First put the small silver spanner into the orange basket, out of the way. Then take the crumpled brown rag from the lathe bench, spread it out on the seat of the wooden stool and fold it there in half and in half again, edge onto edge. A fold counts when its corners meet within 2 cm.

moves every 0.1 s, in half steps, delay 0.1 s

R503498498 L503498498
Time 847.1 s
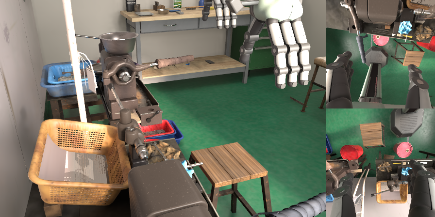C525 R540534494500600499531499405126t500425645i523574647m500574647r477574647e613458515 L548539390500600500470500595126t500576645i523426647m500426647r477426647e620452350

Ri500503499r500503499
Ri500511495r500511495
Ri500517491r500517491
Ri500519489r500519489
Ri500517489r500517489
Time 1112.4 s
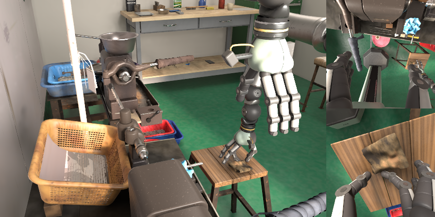C525 R582689525491600499401491488022t500469645i523583642m500508646r477582643e609545546 L548562390500600500470500595126t500576645i523426647m500426647r477426647e620475350

R500504500
hold
Rt500499501
hold
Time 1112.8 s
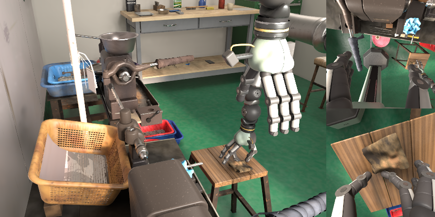C525 R582689525491600499401491488021t500469644i523583642m500508646r477582643e609546546 L548562390500600500470500595126t500576645i523426647m500426647r477426647e620475350

Rt500498502
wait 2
R500504500500500500500t500497501
R500506500501500497500
R499506498501500497500
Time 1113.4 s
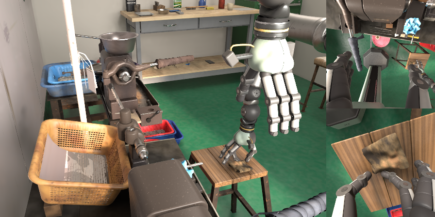C525 R582689525493600499401493488021t500469645i523583642m500508646r477582643e608546546 L548562390500600500470500595126t500576645i523426647m500426647r477426647e620476350

R500506500501500497500t500497500
hold
R502504499t500497499
hold
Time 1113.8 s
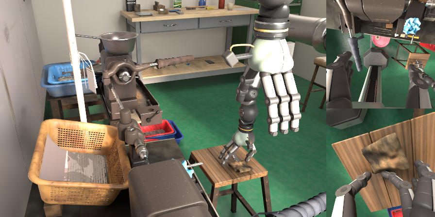C525 R582689525495600500401495488022t500469644i523583642m500508646r477582643e608547546 L548562390500600500470500595126t500576645i523426647m500426647r477426647e620476350

hold
Rt500498500
Rt500499501
Rt500500502
Rt500501503
Rt500509502
Rt500512502
Rt500512502
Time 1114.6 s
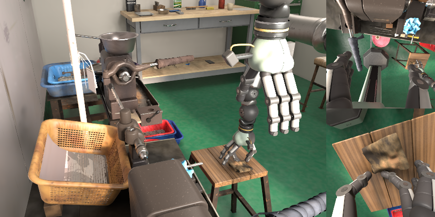C525 R582689525495600500401495488020t500470646i523583642m500508646r477582643e608547546 L549561390500600500470500595126t500576645i523426647m500426647r477426647e620475350

Rt500513501
Rt500516499
Rt500520495
Rt500520492
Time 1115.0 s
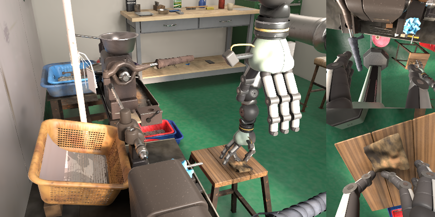C525 R583689525496600500401496488006t500484647i523583642m500508646r477582643e608547546 L549562390500600500470500595126t500576645i523426647m500426647r477426647e620476350

Rt500514492
Rt500502495
Rt500493500
Rt500490502
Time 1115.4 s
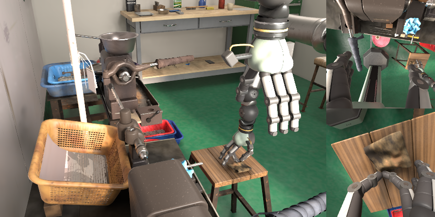C525 R582690525495600500401495488000t500495641i523583642m500509646r477582643e608547546 L548562390500600500470500595126t500576645i523426647m500426647r477426647e620475350

Rt500491503
Rt500493503
hold
hold
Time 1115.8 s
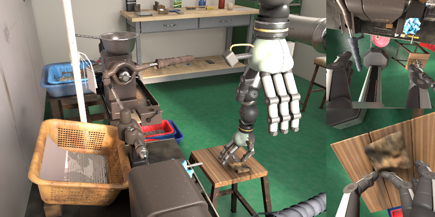C525 R582690525494600499401494488004t500486644i523583642m500508646r477582643e608547546 L548562390500600500470500595126t500576645i523426647m500426647r477426647e620475350

R503494501
R503486501
R500482500
R501478497
R502472499
